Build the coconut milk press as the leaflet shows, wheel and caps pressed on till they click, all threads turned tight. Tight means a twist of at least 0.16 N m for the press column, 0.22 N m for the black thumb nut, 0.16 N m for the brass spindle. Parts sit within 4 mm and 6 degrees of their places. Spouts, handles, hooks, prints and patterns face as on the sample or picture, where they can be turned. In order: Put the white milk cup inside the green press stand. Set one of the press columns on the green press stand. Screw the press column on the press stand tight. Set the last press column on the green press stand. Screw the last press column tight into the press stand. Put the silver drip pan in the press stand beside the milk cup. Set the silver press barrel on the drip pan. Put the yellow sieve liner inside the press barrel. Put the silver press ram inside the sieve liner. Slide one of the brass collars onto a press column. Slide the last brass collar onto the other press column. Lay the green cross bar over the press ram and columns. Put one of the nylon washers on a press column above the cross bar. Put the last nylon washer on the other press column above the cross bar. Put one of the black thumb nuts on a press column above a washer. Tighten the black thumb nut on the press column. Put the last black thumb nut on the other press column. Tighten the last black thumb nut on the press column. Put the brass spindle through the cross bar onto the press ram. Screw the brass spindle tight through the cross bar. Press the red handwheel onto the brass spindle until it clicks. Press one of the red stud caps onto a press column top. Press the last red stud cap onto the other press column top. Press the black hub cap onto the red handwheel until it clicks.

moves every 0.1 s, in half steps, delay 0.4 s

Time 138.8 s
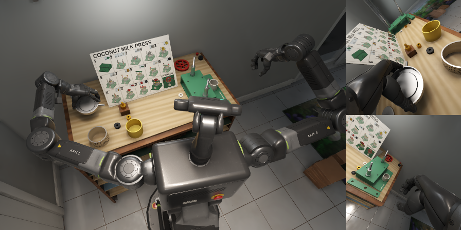C556 R596663422500600500463500593028t515525624i524568625m507568625r490540566l478540559e653659357 L393712414500600500410499456096t515517621i522392623m504392625r487396622l472399604e389668333

L584466523500494500500
L600470527500494500500
L605474528500494500500i497508503e510480518
L607478527500492500500
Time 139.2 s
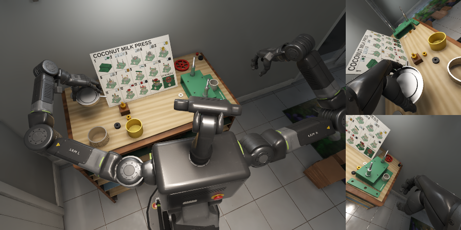C556 R595663422500600500463500593028t515525624i524568625m507568625r490540566l478540559e653659357 L399700416500600500411500454096t515517621i522392623m504392625r487396622l472399604e390665334

L609478528501492498500
L606480526501494498500
L606478526501494498500
L605478528500492500500t498489502m502507500r502505501e529472548
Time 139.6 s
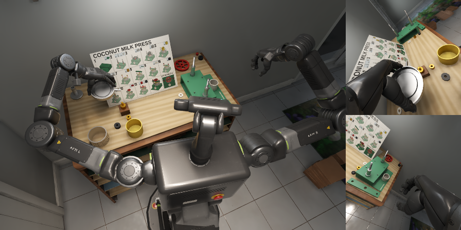C556 R596663422500600500463500593028t515525624i524568625m507568625r490540566l478540559e653659357 L418695421500600499413499450096t515517621i522392623m504392625r487396622l472399604e391662337

L606478526500492500500e534468548
L607478527501494498500e539470551
L607480527501494498500e544474555
L605478528502492501500e550470553
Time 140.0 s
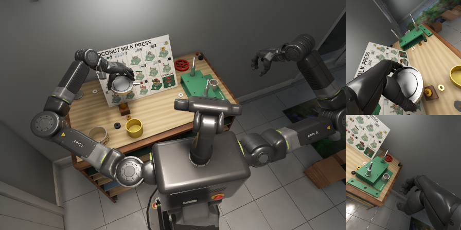C556 R596663422500600500463500593028t515525624i524568625m507568625r490540566l478540559e653659357 L442691427500600499416500446096t515516621i521391623m504392625r487396622l472399604e395659346

L606478526502492501500e555468552
L604478525501492498500e559470549
L604478525501494498500e566470549
L604480525500494500500
